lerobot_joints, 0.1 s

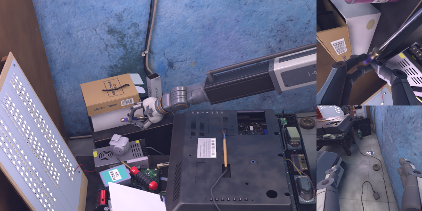R joints 4 71 149 57 -90 -18, 559 -2 136, -12 85 -52, 99 9 -7, 126, tips 0 -75 146, 12 74 147, -12 74 147. L joints 81 69 198 33 -17 -59, 213 930 89, 28 77 -57, -52 -37 -77, 0, tips 0 11 145, 12 -12 147, -12 2 143. Torso joints 174. Camera -1136 638 1126, 80 11 -58, 8 -99 -8
{"right_j1.pos": 4.2, "right_j2.pos": 71.3, "right_j3.pos": 149.0, "right_j4.pos": 56.8, "right_j5.pos": -90.2, "right_j6.pos": -17.5, "right_grip.pos": 100, "right_thumb_x.pos": 0.0, "right_thumb_y.pos": -74.9, "right_thumb_z.pos": 145.6, "right_index_x.pos": 11.5, "right_index_y.pos": 73.6, "right_index_z.pos": 146.7, "right_middle_x.pos": -11.5, "right_middle_y.pos": 73.6, "right_middle_z.pos": 146.7, "left_j1.pos": 80.8, "left_j2.pos": 69.4, "left_j3.pos": 198.0, "left_j4.pos": 32.8, "left_j5.pos": -16.9, "left_j6.pos": -59.3, "left_grip.pos": 0, "left_thumb_x.pos": 0.0, "left_thumb_y.pos": 10.6, "left_thumb_z.pos": 144.9, "left_index_x.pos": 11.5, "left_index_y.pos": -12.4, "left_index_z.pos": 147.1, "left_middle_x.pos": -11.5, "left_middle_y.pos": 1.6, "left_middle_z.pos": 142.6, "t1.pos": 174.1}

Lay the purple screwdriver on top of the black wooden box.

{"right_j1.pos": 4.2, "right_j2.pos": 71.3, "right_j3.pos": 149.0, "right_j4.pos": 56.8, "right_j5.pos": -90.2, "right_j6.pos": -17.5, "right_grip.pos": 100, "right_thumb_x.pos": 0.0, "right_thumb_y.pos": -74.9, "right_thumb_z.pos": 145.6, "right_index_x.pos": 11.5, "right_index_y.pos": 73.6, "right_index_z.pos": 146.8, "right_middle_x.pos": -11.5, "right_middle_y.pos": 73.6, "right_middle_z.pos": 146.8, "left_j1.pos": 81.3, "left_j2.pos": 68.6, "left_j3.pos": 213.7, "left_j4.pos": 41.7, "left_j5.pos": -16.7, "left_j6.pos": -68.9, "left_grip.pos": 0, "left_thumb_x.pos": 0.0, "left_thumb_y.pos": 0.7, "left_thumb_z.pos": 140.9, "left_index_x.pos": 11.5, "left_index_y.pos": 3.6, "left_index_z.pos": 140.1, "left_middle_x.pos": -11.5, "left_middle_y.pos": 2.6, "left_middle_z.pos": 142.6, "t1.pos": 174.2}
